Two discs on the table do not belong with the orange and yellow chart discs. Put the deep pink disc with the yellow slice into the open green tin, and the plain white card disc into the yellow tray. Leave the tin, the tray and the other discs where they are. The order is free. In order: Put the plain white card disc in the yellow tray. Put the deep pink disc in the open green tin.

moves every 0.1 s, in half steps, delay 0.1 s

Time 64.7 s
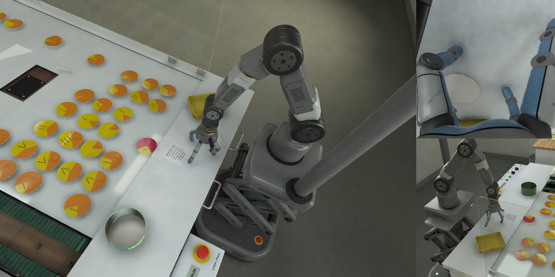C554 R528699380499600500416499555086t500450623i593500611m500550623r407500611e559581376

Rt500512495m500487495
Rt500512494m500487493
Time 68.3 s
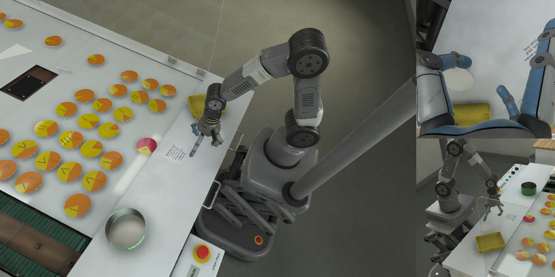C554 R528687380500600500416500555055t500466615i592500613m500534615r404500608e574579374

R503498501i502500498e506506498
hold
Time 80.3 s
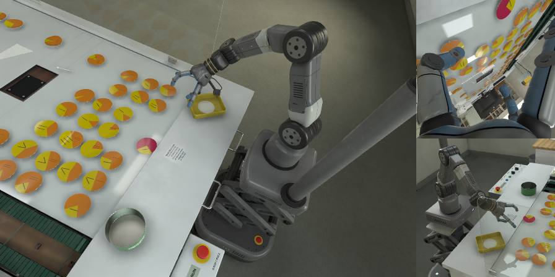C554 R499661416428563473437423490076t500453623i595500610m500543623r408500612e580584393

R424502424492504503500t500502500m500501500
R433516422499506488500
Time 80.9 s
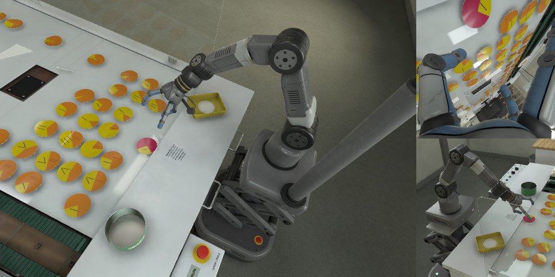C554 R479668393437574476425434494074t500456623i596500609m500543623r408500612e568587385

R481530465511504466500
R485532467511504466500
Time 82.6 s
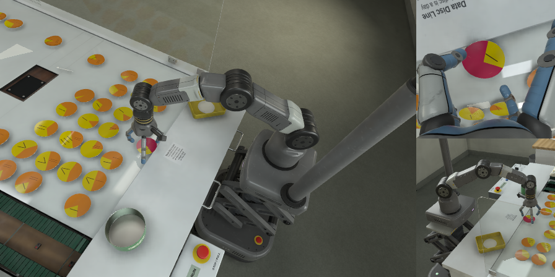C554 R473693376497600499400497493074t500456623i596500609m500544623r408500612e540615373

R503520501
R503514501
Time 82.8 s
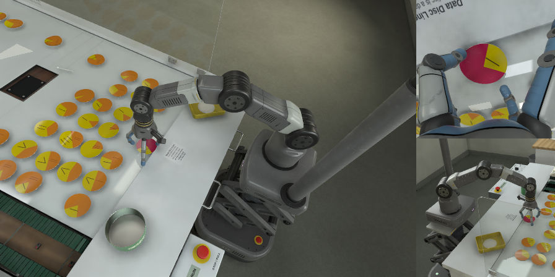C554 R473696376497600499400497494074t500456623i596500609m500544623r408500612e539616373

R503510501
R503510501
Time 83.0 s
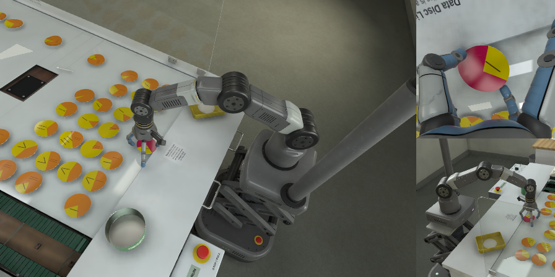C554 R473698376497600499400497493074t500456623i596500609m500544623r408500612e539617373

R500510500t500505500m500495500
R500510500
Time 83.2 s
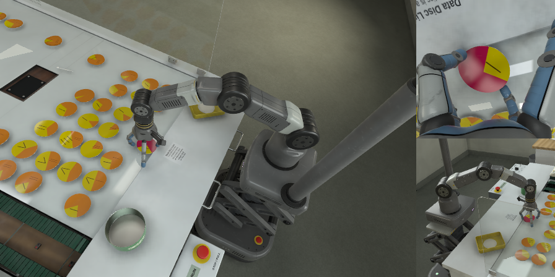C554 R473698376498600499400498493073t500457623i596500609m500544623r408500612e538617373

hold
Rm500495500
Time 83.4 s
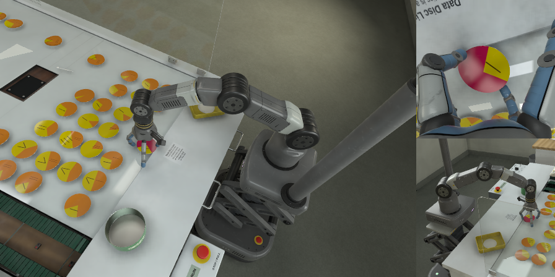C554 R473698376498600499400498493072t500457623i596500609m500542623r408500612e538618373

Rm500495500
Rt500500501m500495500
Rm500495500
Rt500503500m500497500
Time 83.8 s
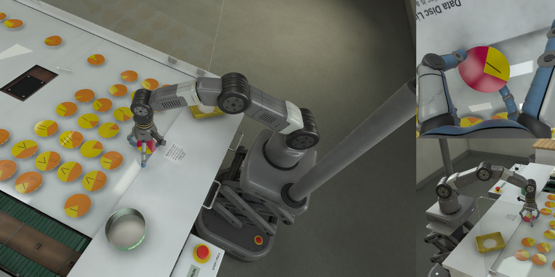C554 R473698376498600499400498493068t500456623i596500609m500538623r408500612e538618373

Rt500508500i498500502m500492499r497500498
Rt500512498i495500504m500487497r501500500
Rt500514498m500485496r503500503
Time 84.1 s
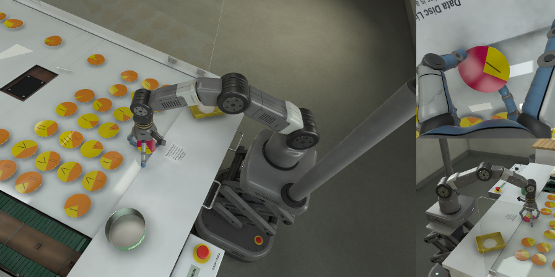C554 R473698376498600499400498493066t500457623i596500609m500537623r407500612e538618373

R498508501t500514498i495500504m500488497r505500504
R498504501t500512499i495500504m500491498r505500504
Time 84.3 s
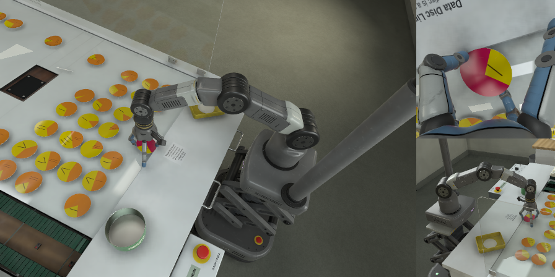C554 R473698376499600499400499493051t500463622i592500612m500527621r409500612e538618373

R498500501t500509499i495500504m500493499r506500504
R500496500t500508499i494500504m500493499
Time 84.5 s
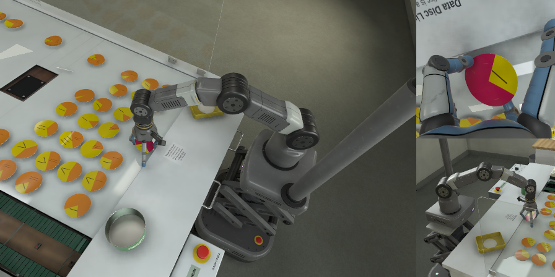C554 R473698376498600499400498493038t500470621i590500613m500522619r411500614e538618373

R501492502t500507499i494500504m500494499r505500503
R503488501t500506499i494500504m500494499r505500503
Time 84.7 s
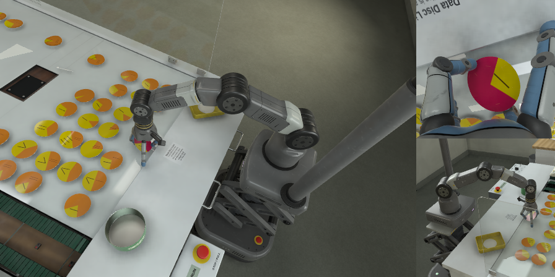C554 R473698376498600499400498493029t500475620i587500616m500518619r415500617e538618373

R503484501t500505500i494500503m500495499r505500503
R503482501t500504500i496500502m500495499r504500502
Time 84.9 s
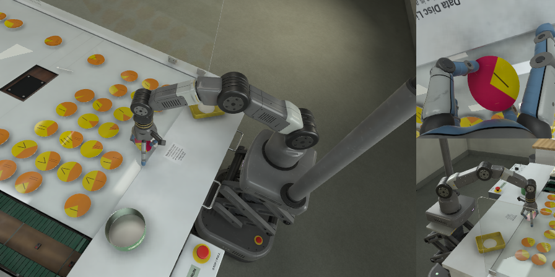C554 R473698376497600499400497493022t500479620i584500618m500514618r417500618e539617373

R501484502t500497504i514500489m500505505r485500489
R501484502t500505503m500505505
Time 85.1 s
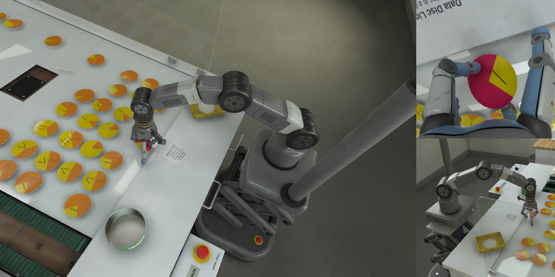C554 R473696376497600499400497493017t500481620i580500620m500512618r420500620e539616373

R501484502t500505503m500504505
R503486501t500509501m500499502
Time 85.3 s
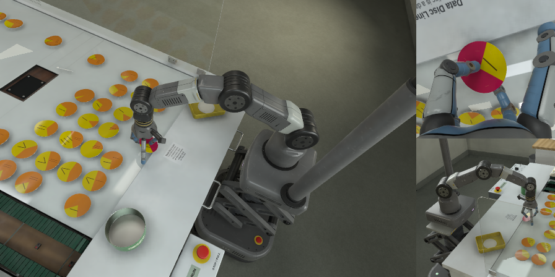C554 R473695376497600499400497493021t500480622i590500613m500515621r409500613e539616373

R503486501t500505500m500496501
R503488501t500506500m500495500
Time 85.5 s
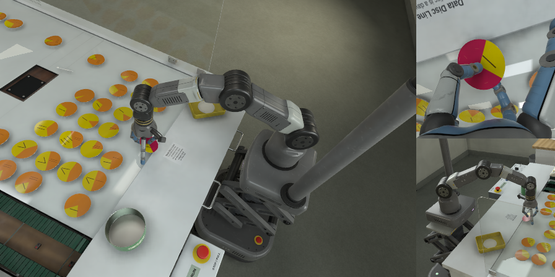C554 R473693376497600499400497493017t500486623i595500609m500516623r404500609e540615373

R503490501t500505500m500494500
R503490501t500505500m500494500
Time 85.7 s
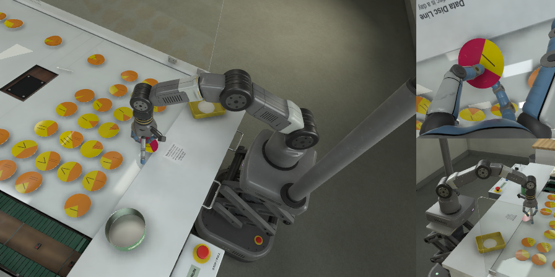C554 R473692376497600499400497493011t500489623i596500608m500514624r404500609e540615373

R503492501t500500499m500496500
R501492502t500503497m500494496r501500500
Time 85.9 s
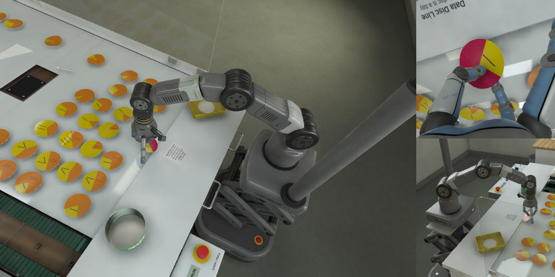C554 R473691376497600499400497493006t500492624i596500608m500511624r404500608e540614373

Rt500507496i498500502m500489493r503500503
R503490501t500510495i496500503m500486491r505500504
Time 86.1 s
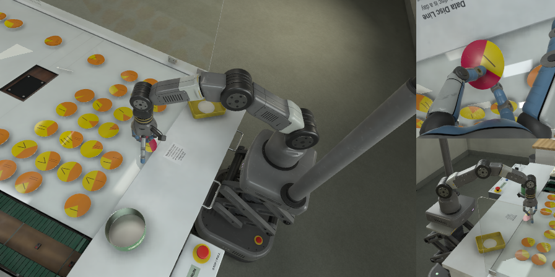C554 R473691376497600499400497493004t500492623i596500608m500509624r404500609e540614373

R503482501i495500504m500489493r505500504
R503470501i495500504m500488493r506500505
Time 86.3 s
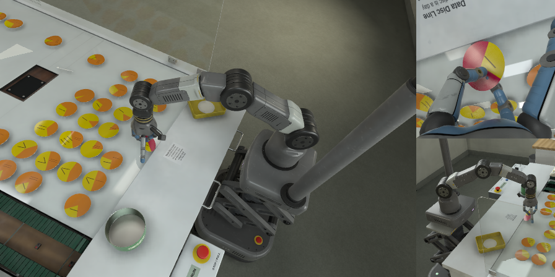C554 R473690376497600499400497493000t500494622i595500609m500508622r405500610e540614373

R501456502i495500504r506500504
R503458501i495500504m500490494
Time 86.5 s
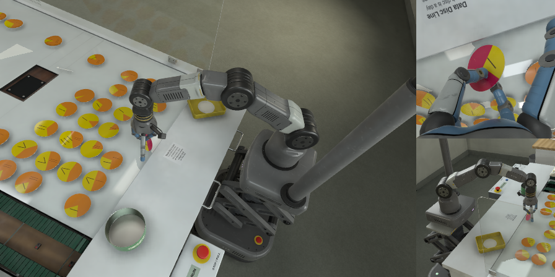C554 R473687376497600499400497493000t500495621i592500612m500506621r411500615e541613373

R503478501i494500504m500492495r503500502
Rt500508495i494500504r504500503
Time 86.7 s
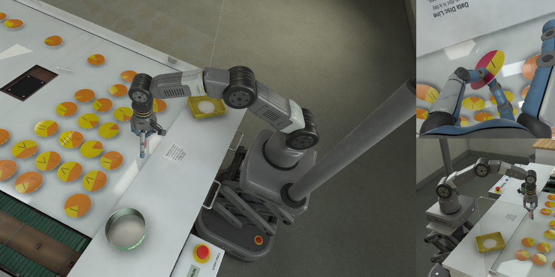C554 R473683376497600499400497493000t500495622i589500614m500505621r414500617e541611373

Ri494500503m500492496r505500503
Ri494500503r503500502
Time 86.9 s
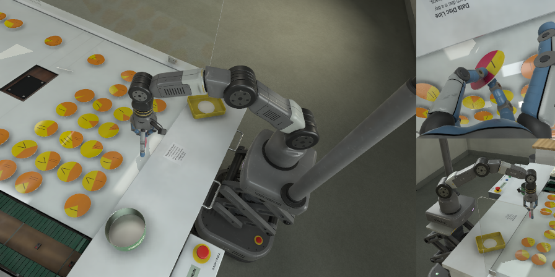C554 R473682376497600499400497493000t500495622i586500616m500505621r415500617e542611373

R501494497497504502500i494500503r499500500
R496488491486512505500r500500499
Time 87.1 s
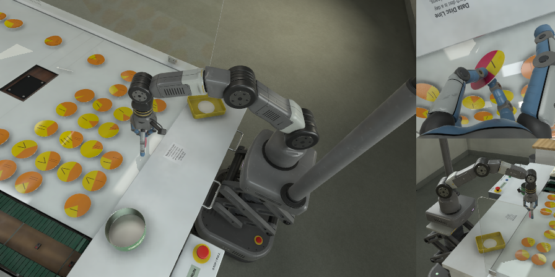C554 R473682376497600499400497493000t500495622i582500618m500506621r419500620e541611373

R490482482476518507500r499500499
R488478475468524510500i497500502r499500499
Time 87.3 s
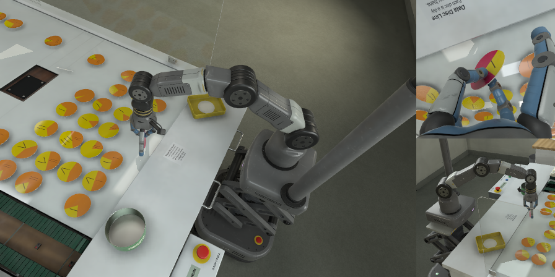C554 R472681375496600495400496498000t500495622i579500620m500506621r417500619e542611374

R486476469462528509500
R486476466461528507500
